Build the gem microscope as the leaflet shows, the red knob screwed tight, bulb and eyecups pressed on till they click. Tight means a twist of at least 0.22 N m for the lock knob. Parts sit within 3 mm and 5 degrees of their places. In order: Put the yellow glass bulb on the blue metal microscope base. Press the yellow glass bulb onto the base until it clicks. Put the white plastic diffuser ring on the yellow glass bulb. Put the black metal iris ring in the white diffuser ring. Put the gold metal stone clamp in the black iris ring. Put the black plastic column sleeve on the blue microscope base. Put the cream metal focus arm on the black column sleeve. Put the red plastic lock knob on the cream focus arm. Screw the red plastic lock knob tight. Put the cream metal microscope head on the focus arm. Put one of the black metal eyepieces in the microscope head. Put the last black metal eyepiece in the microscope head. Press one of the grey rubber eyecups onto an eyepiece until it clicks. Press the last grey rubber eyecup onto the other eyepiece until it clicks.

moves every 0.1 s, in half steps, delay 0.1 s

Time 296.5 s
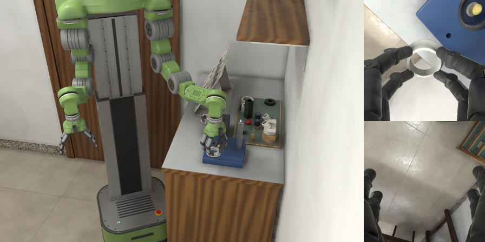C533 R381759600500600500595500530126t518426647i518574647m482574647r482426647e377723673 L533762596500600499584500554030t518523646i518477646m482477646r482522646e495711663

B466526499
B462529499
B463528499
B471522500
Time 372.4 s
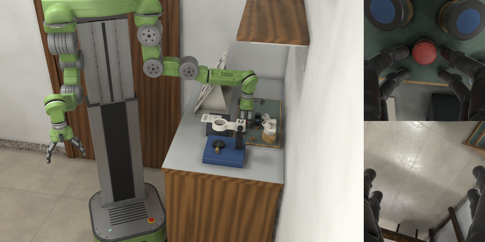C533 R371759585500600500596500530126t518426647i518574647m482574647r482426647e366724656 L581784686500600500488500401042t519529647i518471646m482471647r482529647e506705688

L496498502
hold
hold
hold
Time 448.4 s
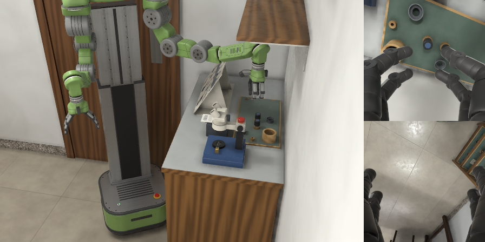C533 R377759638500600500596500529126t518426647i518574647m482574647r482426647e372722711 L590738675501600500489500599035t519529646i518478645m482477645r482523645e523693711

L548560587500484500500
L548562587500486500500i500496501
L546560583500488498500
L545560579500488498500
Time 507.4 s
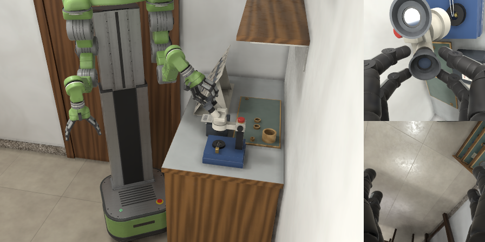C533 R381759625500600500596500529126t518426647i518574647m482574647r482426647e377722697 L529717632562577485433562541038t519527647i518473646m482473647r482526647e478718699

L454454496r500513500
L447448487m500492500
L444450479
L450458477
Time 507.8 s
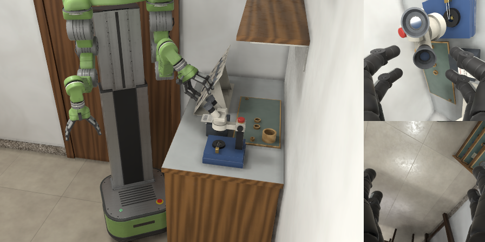C533 R381759625500600500596500529126t518426647i518574647m482574647r482426647e377722697 L520708631562577485433562541068t519542647i518458646m482459647r482542647e475711697

L462468480
L475478488
L484486495
L494492499
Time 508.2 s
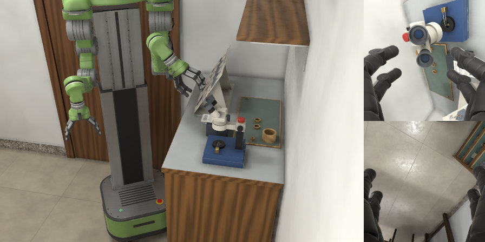C533 R381759625500600500596500529126t518426647i518574647m482574647r482426647e377722697 L511701626562577485433562541069t519542647i518457646m482458647r482543647e472703694

hold
hold
hold
hold
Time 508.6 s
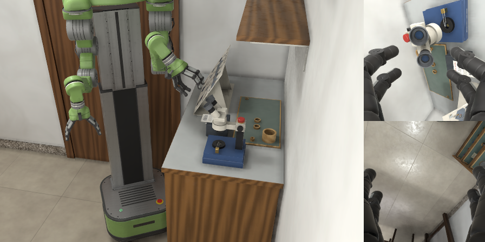C533 R381759625500600500596500529126t518426647i518574647m482574647r482426647e377722697 L510700626562577485433562541069t519542647i518457646m482458647r482543647e471702693

hold
hold
hold
hold
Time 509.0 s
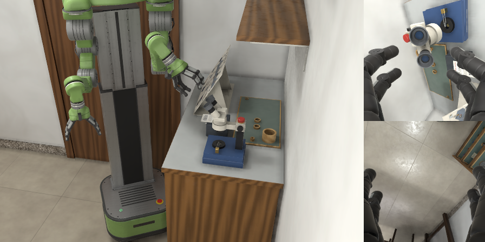C533 R381759625500600500596500529126t518426647i518574647m482574647r482426647e377722697 L510700626562577485433562541069t519542647i518457646m482458647r482543647e471702693

hold
hold
hold
hold
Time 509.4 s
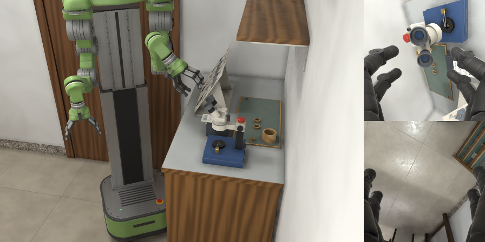C533 R381759625500600500596500529126t518426647i518574647m482574647r482426647e377722697 L510700626562577485433562541069t519542647i518457646m482458647r482543647e471702693

done
